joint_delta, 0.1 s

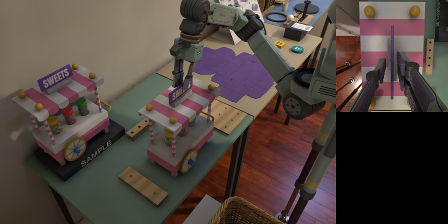R joints 31 118 -59 95 -57 99 0, 608 238 352, 5 26 -97, 98 -18 0, 22. Torso joints 601. Base. Camera 237 963 936, 38 -65 -66, -87 -49 -3

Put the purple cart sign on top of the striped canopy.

R503516518467514527487540 B500500500
